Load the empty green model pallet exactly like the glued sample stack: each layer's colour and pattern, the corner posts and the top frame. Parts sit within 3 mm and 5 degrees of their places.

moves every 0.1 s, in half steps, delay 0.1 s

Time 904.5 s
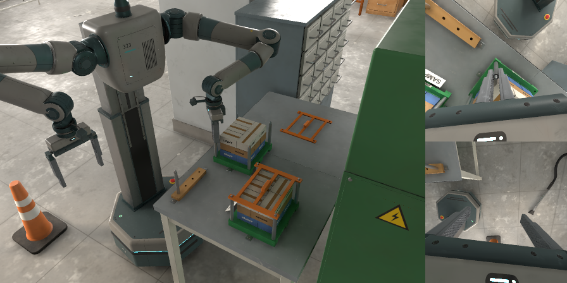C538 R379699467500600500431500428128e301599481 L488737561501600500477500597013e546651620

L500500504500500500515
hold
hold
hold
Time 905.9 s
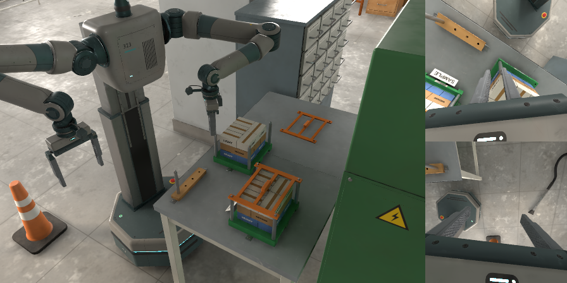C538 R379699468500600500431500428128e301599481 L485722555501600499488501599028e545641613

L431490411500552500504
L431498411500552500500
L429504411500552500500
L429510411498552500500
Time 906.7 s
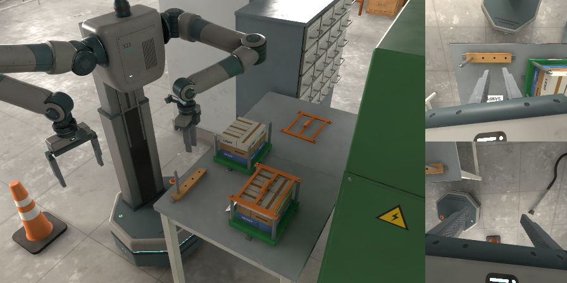C538 R379699467500600500431500428128e302599481 L462722524501600500546500589032e524642577

L437514419498548502500
L445516429498542502500
L455518443498534500500
L468520462498524500500
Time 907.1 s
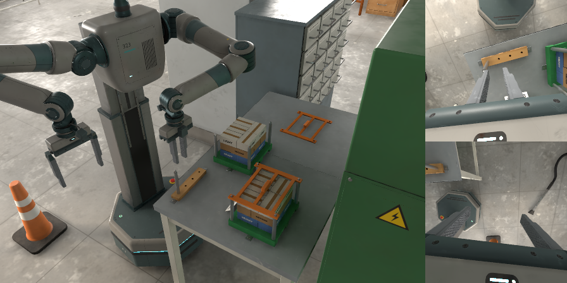C538 R379699467500600500431500428128e302599481 L454724513500600500565500576035e516643569

L480518478498514500500
L490512490
hold
hold
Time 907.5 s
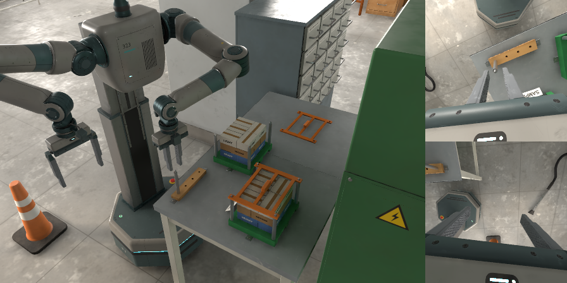C538 R379699467500600500431500428128e302599481 L450728507500600500573500568035e511645565

hold
L500500502
L500512500
L502526498
L502542498
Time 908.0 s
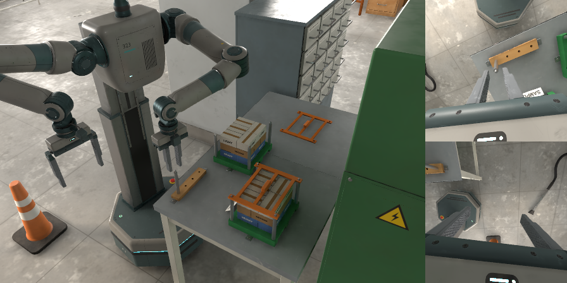C538 R379699467500600500431500428128e302599481 L449729507500600500573500568035e510647565

L502550500
L502552502500500498500
L502546502
L500532502
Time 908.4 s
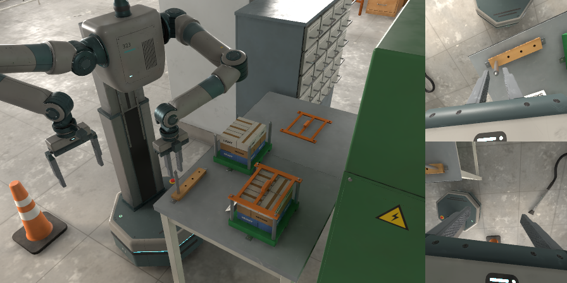C538 R379699467500600500431500428128e302599481 L450737506500600500573500568035e509652565

L500520502
hold
hold
hold
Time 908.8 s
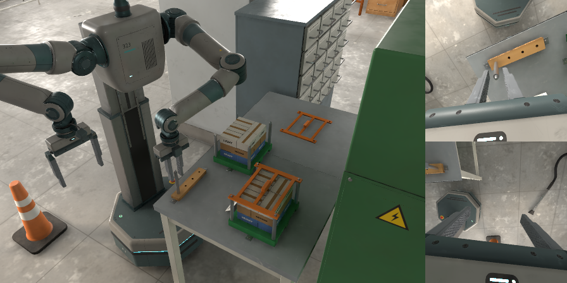C538 R379699467500600500431500428128e302599481 L450740506501600500573500568035e508653565

L500498504500500500465
hold
hold
L500498502
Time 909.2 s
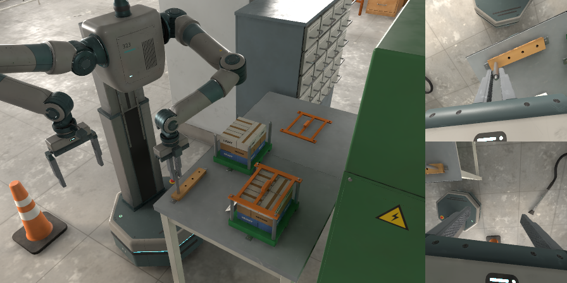C538 R379699467500600500431500428128e302599481 L450740506501600500573500568013e508653565

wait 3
L500488504
L500474504
L502452510
L506436520
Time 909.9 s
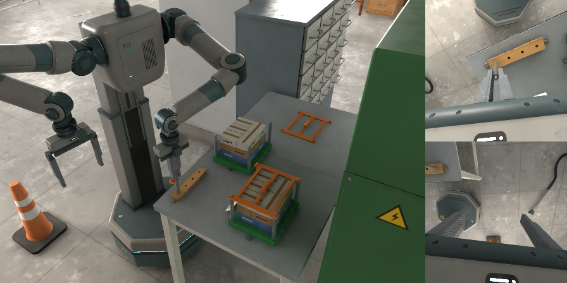C538 R379699467500600500431500428128e302599481 L450739506501600500573500568013e508653565

L515430548500504500500e540450522
L525434578500506500500e554450537
L535446606500508500500
L543458624502508502500
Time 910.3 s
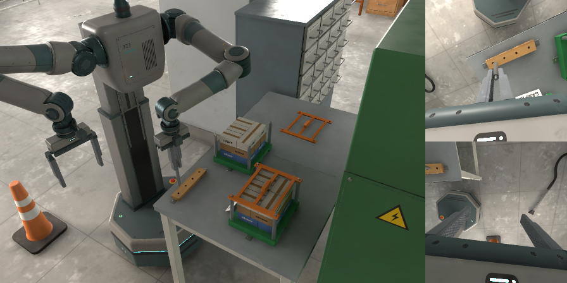C538 R379699467500600500431500428128e301599481 L451730511501600499574500567013e514646567

L550474633502508502500
L554484635502508502500
L560490635502508500500
L564496633502510500500
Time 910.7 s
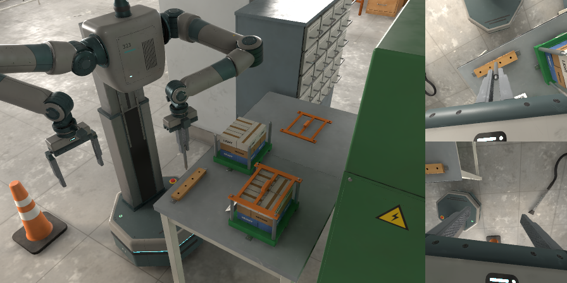C538 R379699468500600500431500428128e301599481 L458724531500600499577501564013e526641580

L569498631502510500500
L572502631502510500500e569494617
L577502627502508500500e569488627
L581502625502508500500
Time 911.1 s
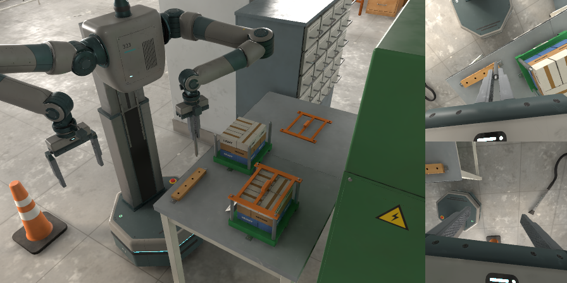C538 R379699467500600500431500428128e301599481 L469724551500600499580501560013e538640598

L585502621502510500500
L589500619502510500500
L593502615500510500500
L597502613500508500500e530486676
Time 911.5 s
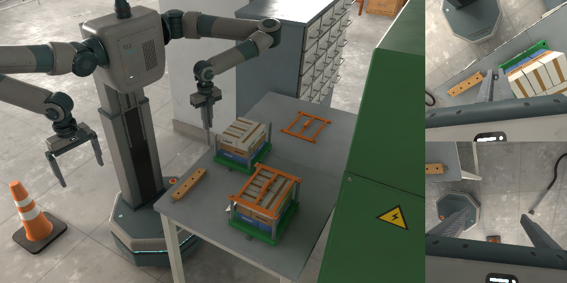C538 R379699467500600500431500428128e301599482 L482724570500600499583501555013e548639621

L601502609500508498500
L603502603500508498500
L601506597502508498500
L597508589502508500500
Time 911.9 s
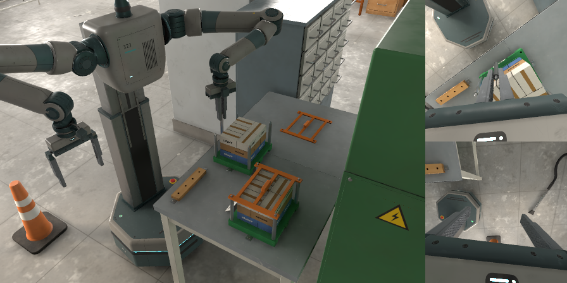C538 R379699468500600500431500428128e301599482 L497725587500600499586501552013e552637650

L585516575500508500500e483496630
L569522559
L546524541500504498500
L528522522
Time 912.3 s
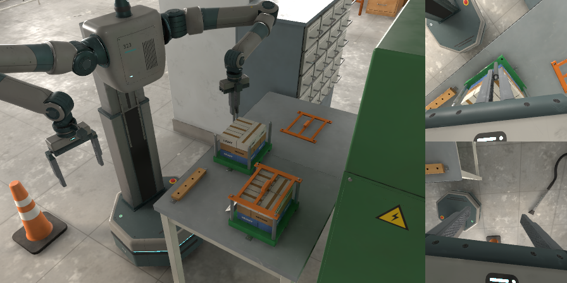C538 R379699468500600500431500428128e301599481 L511727600499600499588501548013e549637673

hold
L504508504
hold
hold
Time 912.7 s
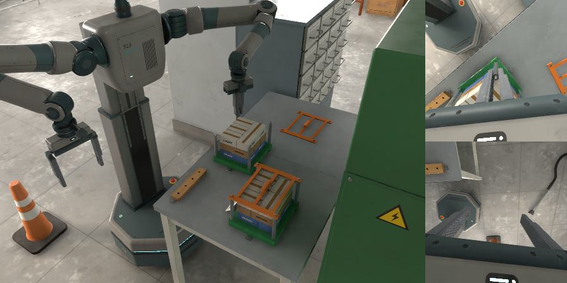C538 R379699468500600500431500428128e301599481 L515730603500600499588500547013e548638677

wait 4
L498498500
hold
hold
L498500502
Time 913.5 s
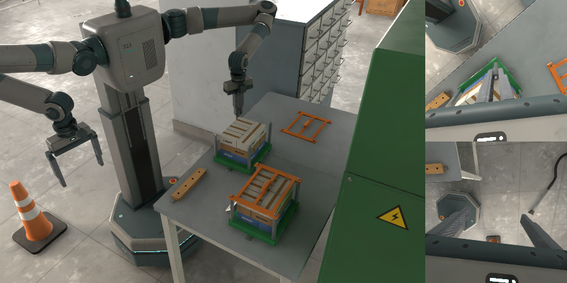C538 R379699468500600500431500428128e301599481 L514730603500600499588500547013e548638677

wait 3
L500500502
L500504500
L500510500
L500514500
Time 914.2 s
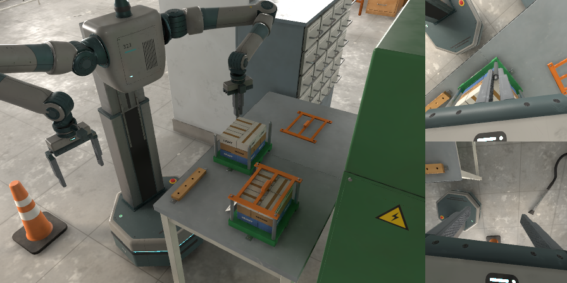C538 R379699468500600500431500428128e301599481 L514731603500600499588500547013e548638677

L500514502
L500514502
L498514502
L498514502
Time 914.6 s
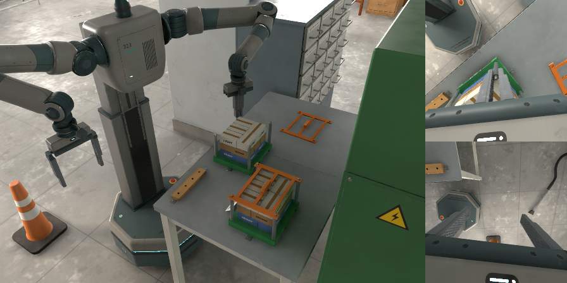C538 R379699468500600500431500428128e301599481 L514733602500600499588500547013e548639676

L498514502
L500514502
L500514502
L500510502
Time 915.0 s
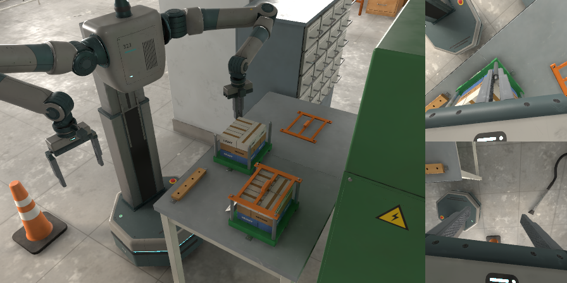C538 R379699468500600500431500428128e301599481 L514736602500600499588500547013e548640676

L498508502
hold
hold
hold
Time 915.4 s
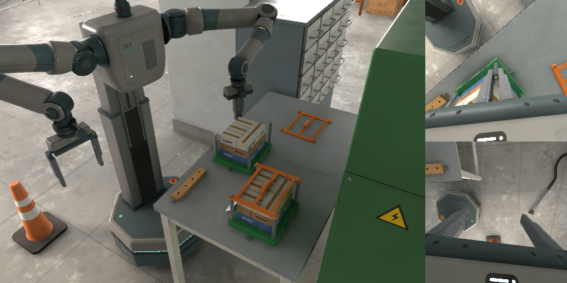C538 R379699468500600500431500428128e301599481 L514737602500600499588500547013e548641675

L500498502
hold
hold
hold
L500500502500500498515
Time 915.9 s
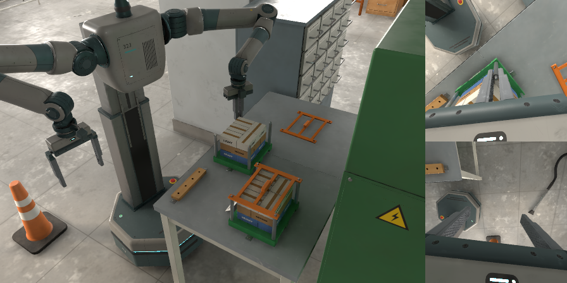C538 R379699468500600500431500428128e301599481 L514737602500600499588500547013e548641675

hold
hold
L498498502500500500500
hold
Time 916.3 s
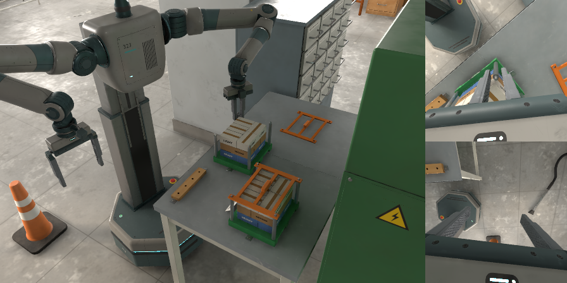C538 R379699468500600500431500428128e301599481 L514737602501600500588500547028e548641675

L498488502
L500476502
L502452502
L506432504500496500500
L520426506500486500500
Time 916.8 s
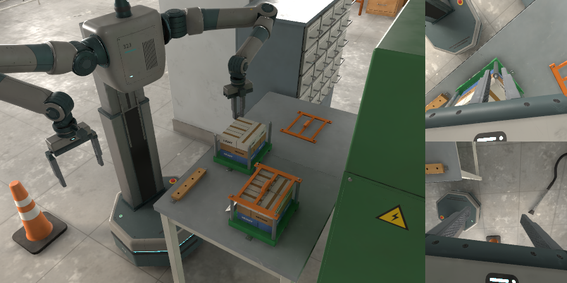C538 R379699468500600500431500428128e301599481 L514734602500600500588500547028e548640676

L534436512500474500500
L554454517500464500500
L566472519500456502500
L574486521500450502500
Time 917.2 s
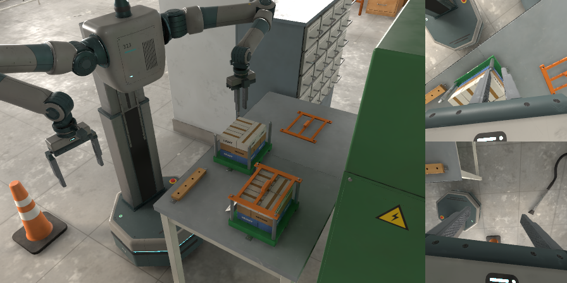C538 R379699468500600500431500428128e301599481 L519724604501600499583500556028e546635682

L578496521500448500500e486496536
L578504521500448500500e488498530
L578510521500448498500e492500524
L578512521500448500500
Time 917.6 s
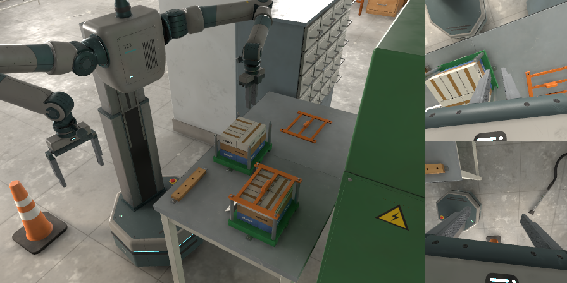C538 R379699468500600500431500428128e301600482 L531723607500600500564500577028e544635689

L578516521500448498503
L578520521500448498500
L578520521500448498500
L578518521500448500500
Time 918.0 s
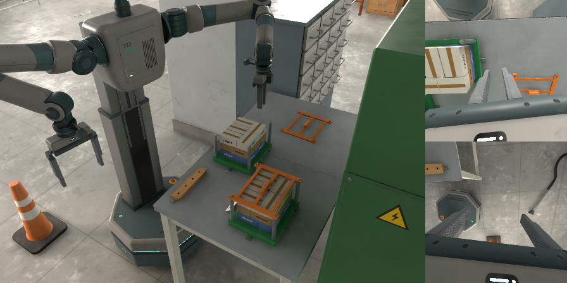C538 R379699468500600500431500428128e302599481 L543725610500600500540500592031e542635692

L578518521500448500504
L578518519500448500500
L576520519500448498500
L578520519500448498500
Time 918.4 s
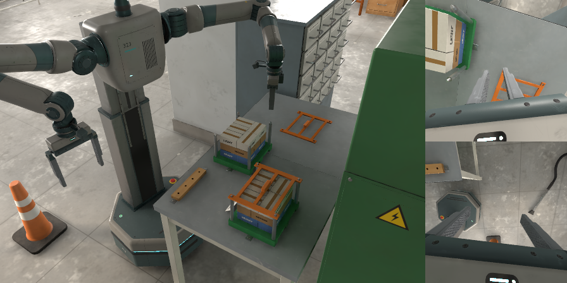C538 R379699468500600500431500428128e302599481 L556728613499600500512500599035e542637694

L578520521500448498500
L578520521500448498500e506502488
L576520521500448498500e506500486
L576520521500448498500
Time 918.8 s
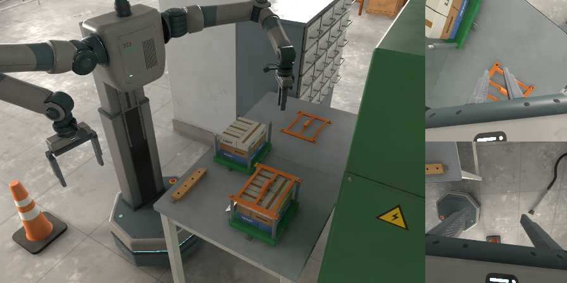C538 R379699468500600500431500428128e301599481 L568732616500600500484500599035e542638693

L576520521500448498500
L578522521500448500500
L578526521500448498500
L578530519500448498500
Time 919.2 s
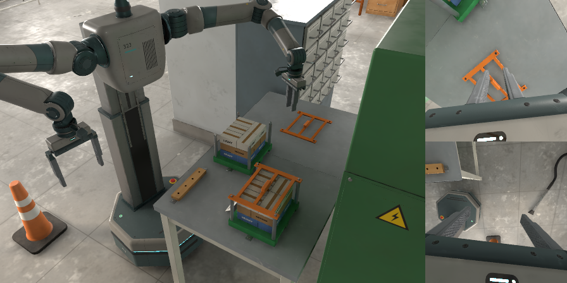C538 R379699468500600500431500428128e301599481 L582736620499600500453500588035e544639689

L576536519500448498500
L576542519500450498500
L570550519500452498500
L560556517500460498500
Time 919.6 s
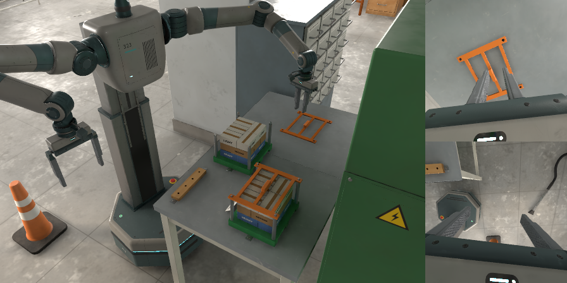C538 R379699468500600500431500428128e301599481 L593741623499600500433499574035e545641685

L546560513500468498500
L530552508500480498500
L516540504498488498500
L506522504
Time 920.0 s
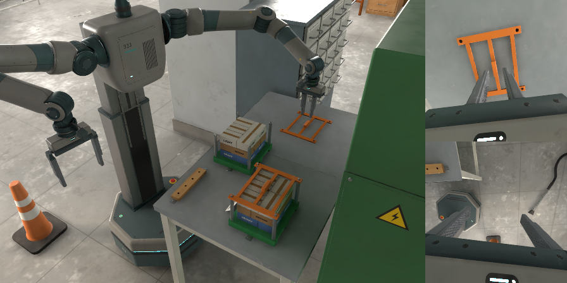C538 R379699468500600500431500428128e301599481 L601751625499600500419499559035e547647678

hold
hold
hold
hold
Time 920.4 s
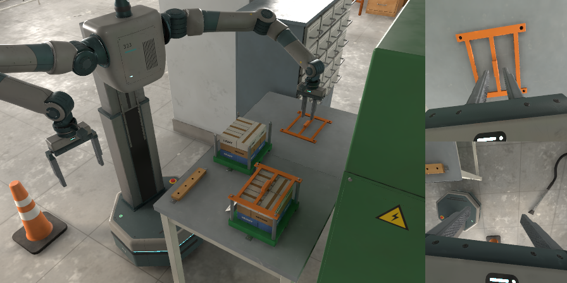C538 R379699468500600500431500428128e301599481 L602753625500600500418500557035e547648678

hold
hold
L498498500
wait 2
L498510500
L500524500
L500540500e506518472
L500548500
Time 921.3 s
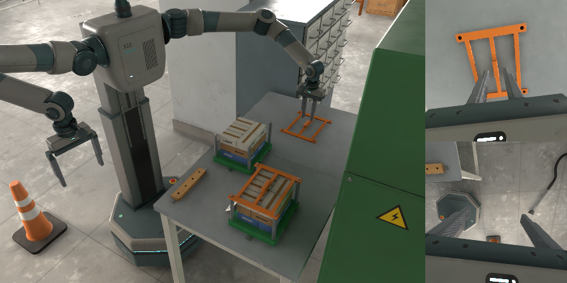C538 R379699468500600500431500428128e301599481 L602755625500600500418500557035e547648678

L500550502
L500544502
L498530500
L498518502
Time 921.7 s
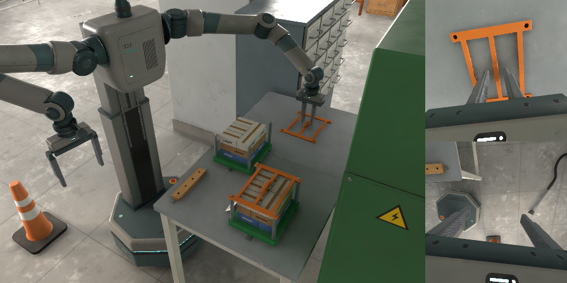C538 R379699468500600500431500428128e301599481 L602763625500600500418500557035e547652674

L498508500
hold
hold
L498498502502500500465
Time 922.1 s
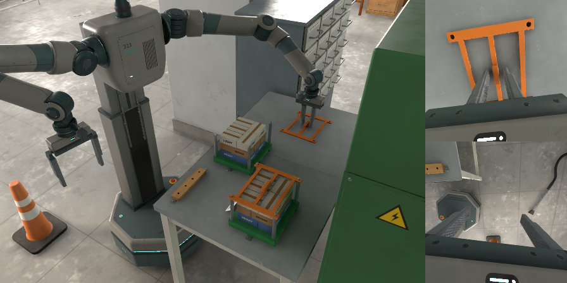C538 R379699468500600500431500428128e301599481 L602765625500600500418500557035e547653673

L498498502
hold
hold
hold
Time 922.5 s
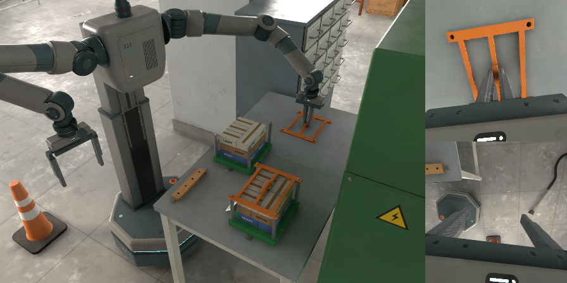C538 R379699468500600500431500428128e301599481 L602765625500600500418500557013e548653673

hold
L498486502
L498472502
L500442500
L498416500
L494388498
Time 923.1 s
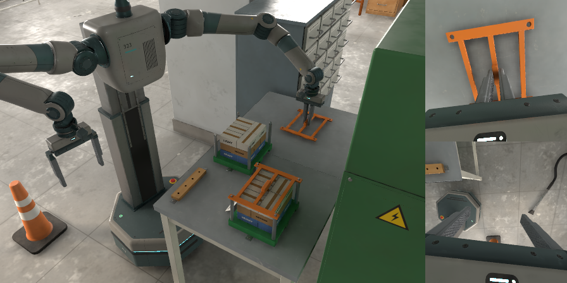C538 R379699468500600500431500428128e301599481 L602761625500600501418500558013e548651674

L486372494
L466368482
L444376469
L421390455e494452528
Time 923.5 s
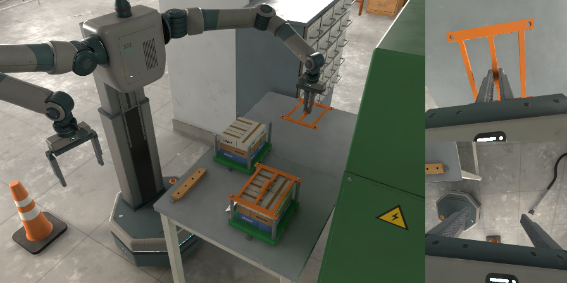C538 R379699468500600500431500428128e301599481 L600742623500600500418500557013e547643681

L405402445500498500500e496458522
L393416437e496464510
L385428433e500470498
L381438429500498502500e504474486
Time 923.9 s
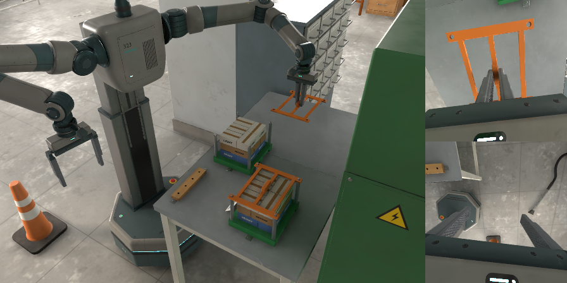C538 R379699468500600500431500428128e301599481 L583725613501600500418501557013e545635686

L377444427
L375450427500498502500
L373454425500498502500
L373460425500498502500
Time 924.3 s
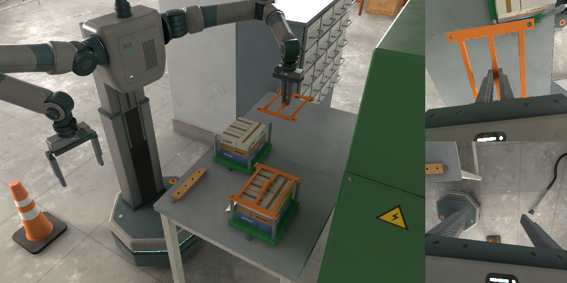C538 R379699468500600500431500428128e301599481 L567718602501600500417501556013e546632683

L373462425e517478434
L371468425500498502500e517480428
L371472425e515476412
L369482424498496502500e513484402
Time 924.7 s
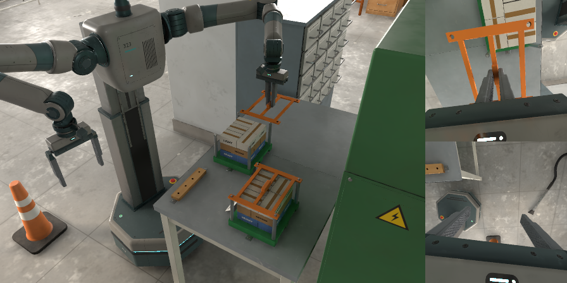C538 R379699468500600500431500428128e301599481 L545712588501600500416501555013e549629671

L371490425e511488394
L377508429e509498388
L389528435e507508392
L415548451
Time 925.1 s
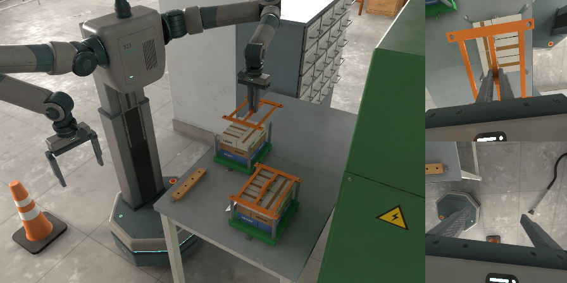C538 R379699468500600500431500428128e301599481 L526712576501600500416501554013e551627655

L440558465
L464552484500498500500
L482540494
L492524500
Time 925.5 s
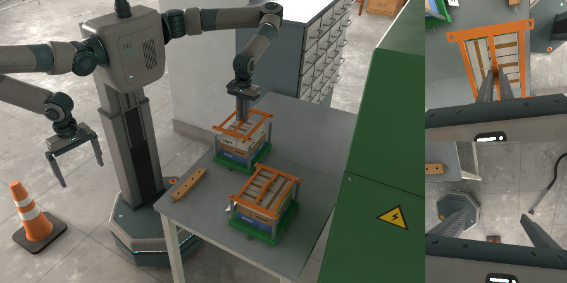C538 R379699467500600500431500428128e301599481 L519720571501600500415500553013e551631647

hold
hold
hold
hold
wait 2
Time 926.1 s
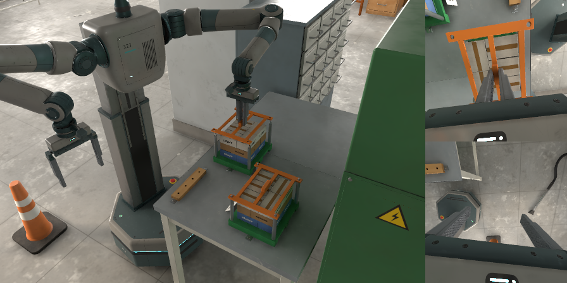C538 R379699468500600500431500428128e301599482 L518722571501600500415500553013e551633645

L502498504
hold
hold
L500498504
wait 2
L500500502
L502504500498500500500
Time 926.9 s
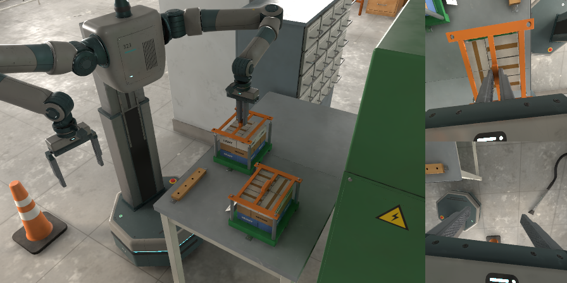C538 R379699468500600500431500428128e301599482 L518722571501600500415500553013e551633646

L504510500
L504512500
L502514500
L500512502
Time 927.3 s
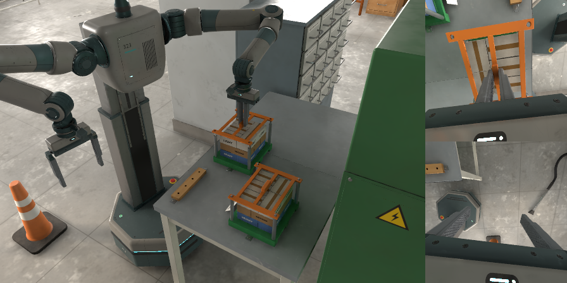C538 R379699468500600500431500428128e301599482 L519724571501600500415501553013e552634646

L500514502
L500512502
L500514502
L500514502
